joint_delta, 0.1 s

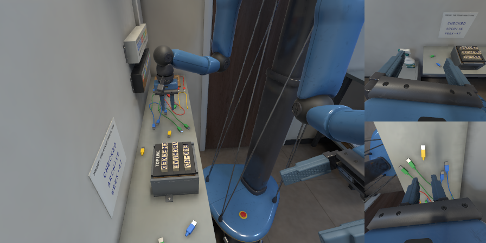R joints -11 -3 117 0 -113 123, 398 -151 122, 0 1 -100, 93 -36 0, 30. L joints 67 2 119 67 -101 109, 402 455 292, 84 -33 -42, -43 -89 -16, 94. Torso joints 803. Base. Camera 620 515 552, -32 -74 -59, -91 42 -3

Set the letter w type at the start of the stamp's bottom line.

R591477516496506407500 L500500501500500500500 B500500500
